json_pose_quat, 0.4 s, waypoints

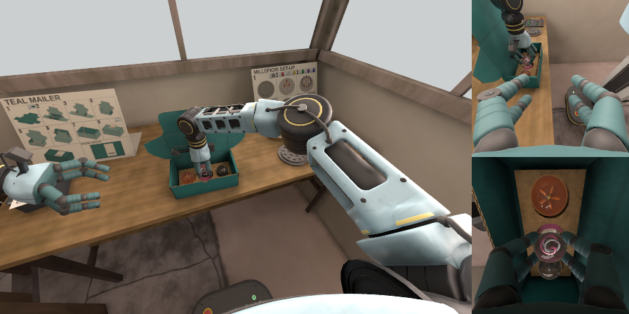R 545 -1 866, -1 -1 -100, 100 -1 -1, 31, tips 19 -24 130, 19 23 131, -19 24 130, -19 -25 131. L 424 249 1023, 0 -87 -50, -100 0 0, 62, tips 18 39 130, 19 -39 131, -19 -39 131, -19 39 131. Base. Camera 132 -19 1350, 66 -18 -73, -26 -97 0
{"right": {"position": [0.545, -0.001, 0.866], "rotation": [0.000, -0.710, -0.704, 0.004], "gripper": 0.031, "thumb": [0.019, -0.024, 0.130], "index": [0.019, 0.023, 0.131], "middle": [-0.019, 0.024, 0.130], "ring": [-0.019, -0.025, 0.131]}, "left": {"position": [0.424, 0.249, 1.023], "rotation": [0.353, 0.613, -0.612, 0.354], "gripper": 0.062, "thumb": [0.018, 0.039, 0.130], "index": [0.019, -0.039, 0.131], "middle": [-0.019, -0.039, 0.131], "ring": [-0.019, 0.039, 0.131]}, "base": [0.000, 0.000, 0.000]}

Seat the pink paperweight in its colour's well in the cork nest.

{"right": {"position": [0.544, 0.000, 0.845], "rotation": [-0.001, -0.710, -0.704, -0.001], "gripper": 0.016, "thumb": [0.018, -0.011, 0.127], "index": [0.020, 0.002, 0.123], "middle": [-0.018, 0.002, 0.122], "ring": [-0.018, -0.002, 0.122]}, "left": {"index": [0.019, -0.040, 0.131], "ring": [-0.019, 0.040, 0.131]}}
